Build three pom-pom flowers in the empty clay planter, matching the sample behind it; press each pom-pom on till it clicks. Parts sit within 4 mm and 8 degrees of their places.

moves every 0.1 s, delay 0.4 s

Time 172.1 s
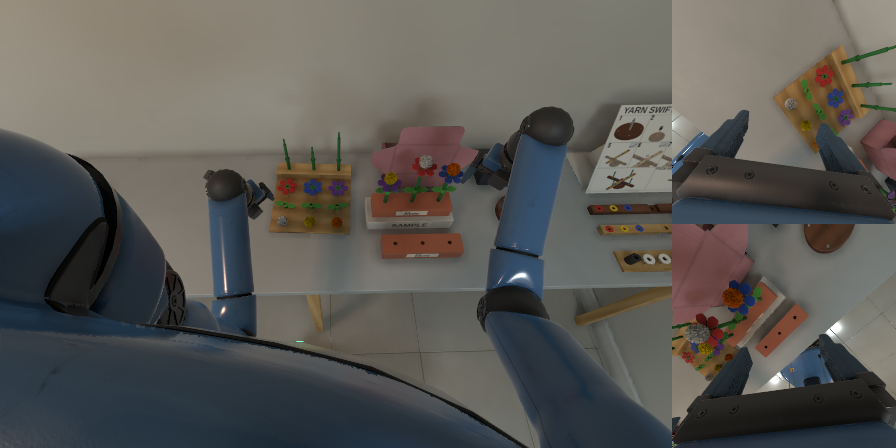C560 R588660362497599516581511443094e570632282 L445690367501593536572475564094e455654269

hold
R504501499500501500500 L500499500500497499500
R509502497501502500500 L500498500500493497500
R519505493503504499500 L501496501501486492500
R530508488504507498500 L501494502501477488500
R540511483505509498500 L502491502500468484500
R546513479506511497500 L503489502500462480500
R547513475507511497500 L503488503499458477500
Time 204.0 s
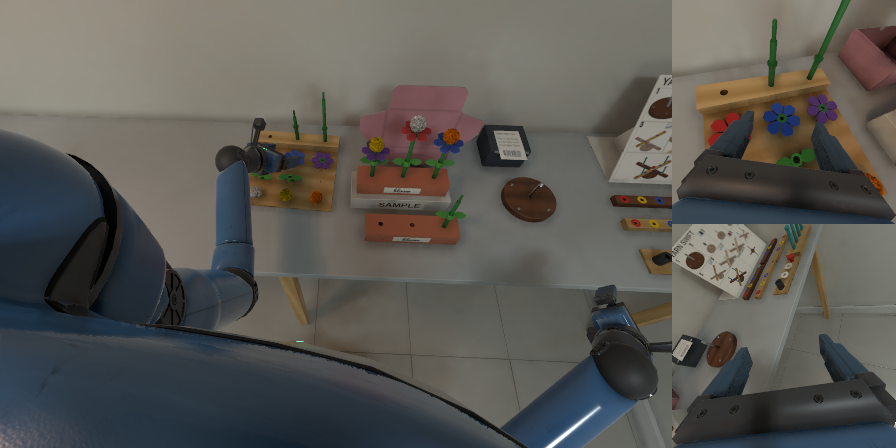C560 R643664291565557550540530413094e544653215 L463686413540563566585500448081e451649295

L508508514
L511513518
L511517519
L508517513
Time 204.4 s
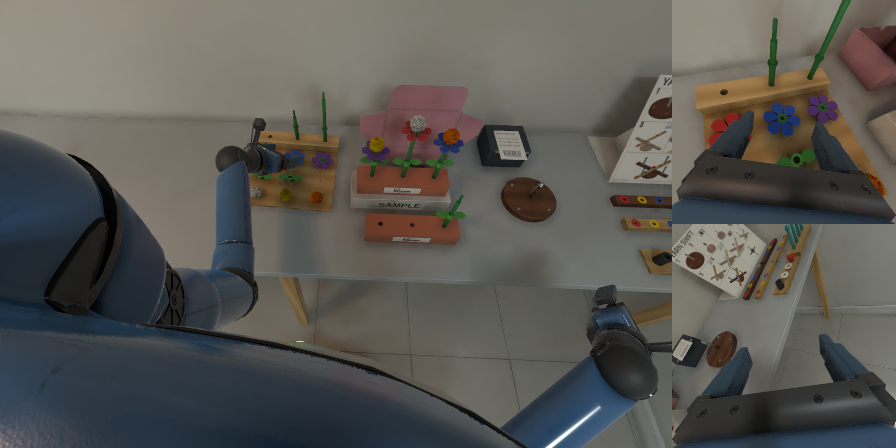C560 R643664291565557550540530413094e544653215 L463686413540563566585500448081e451649295

L503515505
L500511500
L500507499500500500496
L500504500
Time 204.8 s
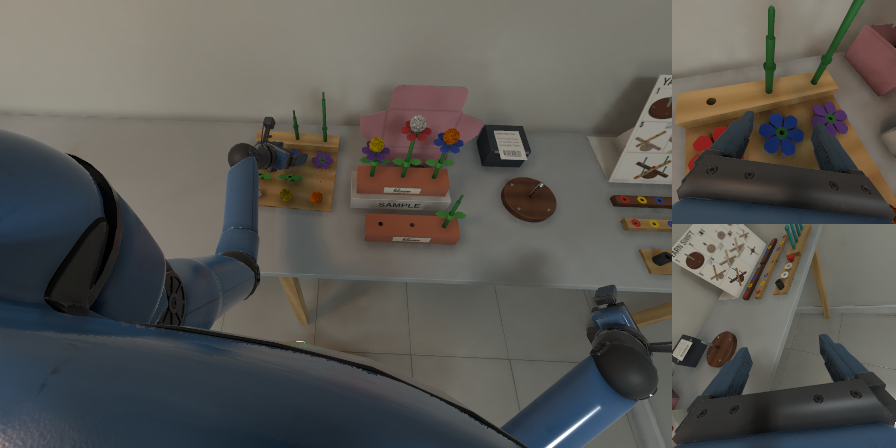C560 R643664291565557550540530413094e544653215 L468692421540563566585500448081e452646303

L500502500
hold
L500501500500500500496
hold
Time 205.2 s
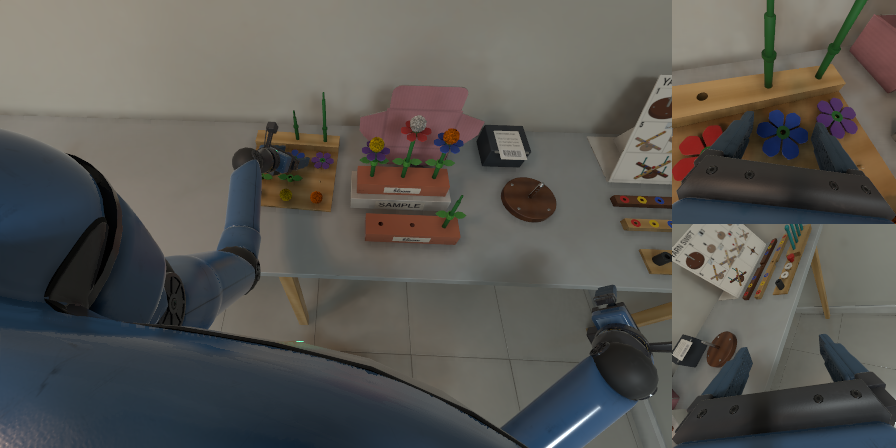C560 R643664291565557550540530413094e544653216 L468697422540563566585500448081e452645305

L500499500500500500496
hold
L500500500500500500496
hold
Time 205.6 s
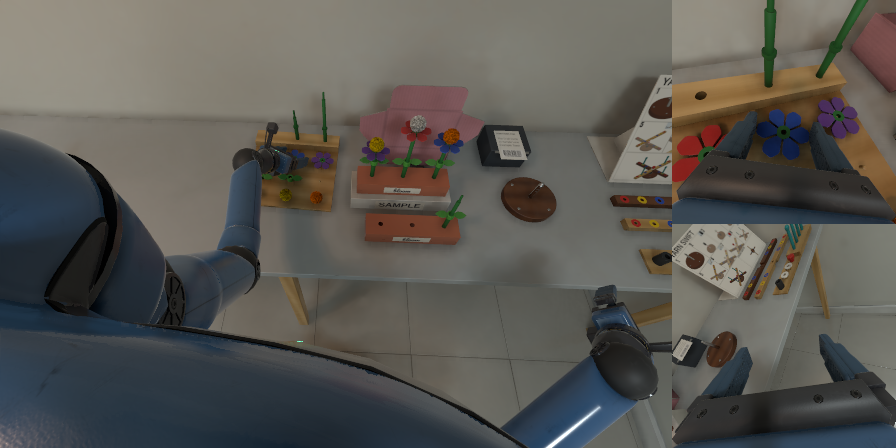C560 R643664291565557550540530413094e544653215 L468698422540563566585500448073e452645305

L500499500500500500496
hold
L500498499
L500490499
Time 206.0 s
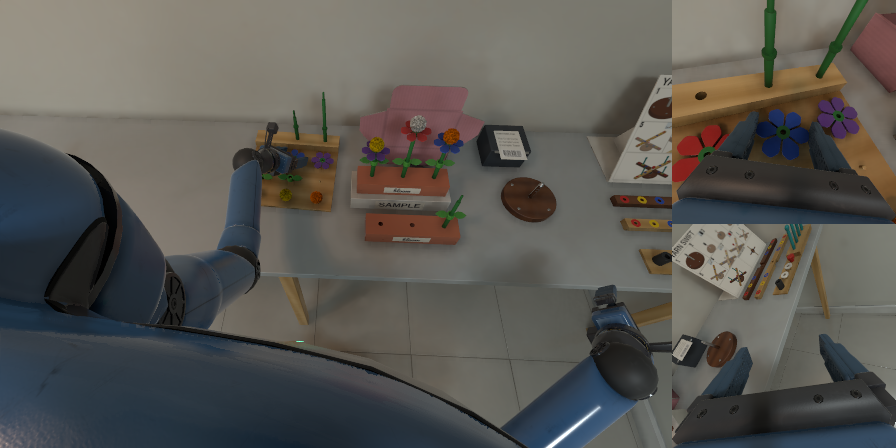C560 R643664291565557550540530413094e544653215 L468698422540564566585500448069e452645305

L500480499
L502471496500501500500
L505467490
L512469478500503500500
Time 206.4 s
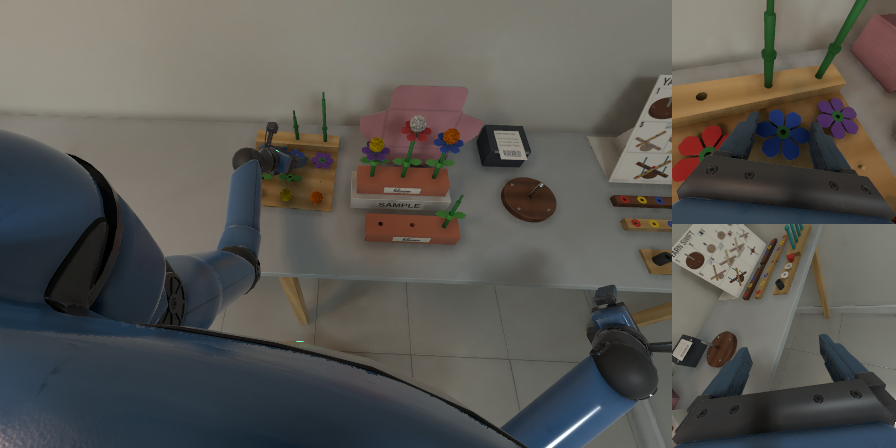C560 R643664291565557550540530413094e544653215 L468697422540564566585500448069e452645305

L519475467500505499500
L524480459500507499500
L526483455500507500500
L527485454500507500500
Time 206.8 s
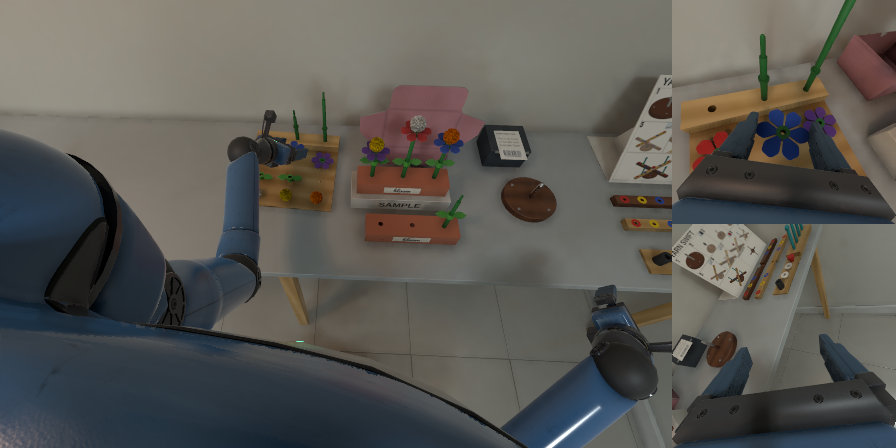C560 R643664291565557550540530413094e544653215 L470684419541564566585500447069e452647301

L527486455500508499500
L529485456500508499500
L531485457500507500500
L534485459500508500500
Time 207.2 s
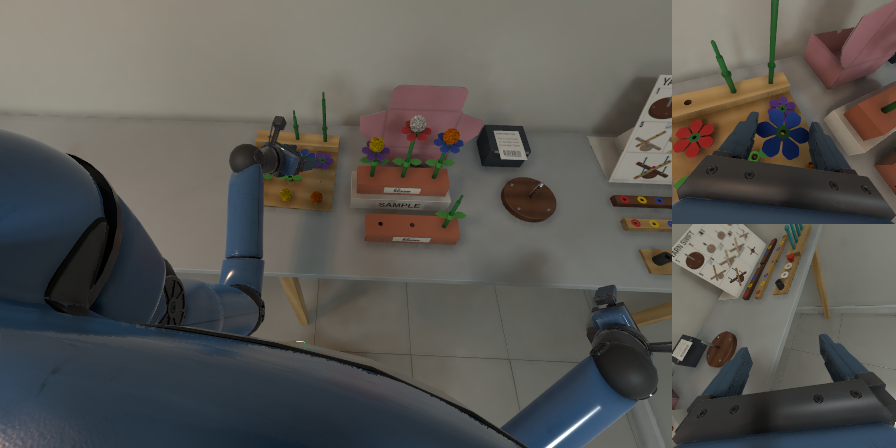C560 R643664291565557550539530413094e544653215 L478676403546563562580500441069e455652288

L536484462500508499500
L539484465500508499500
L541485467500508500500
L543485470500507500500
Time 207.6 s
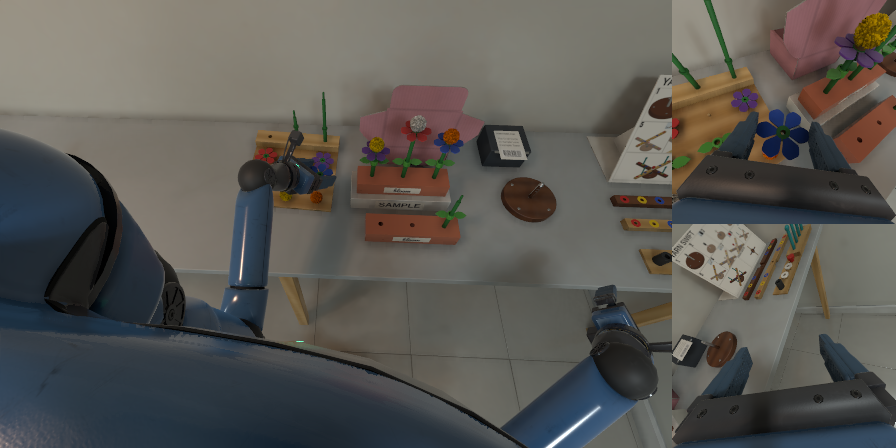C560 R643664291565557550539530413094e544653215 L491669383552563557574500432069e456654273

L545485472500507500500
L547484476500508499500
L548484478500508499500
L548485480499507500500
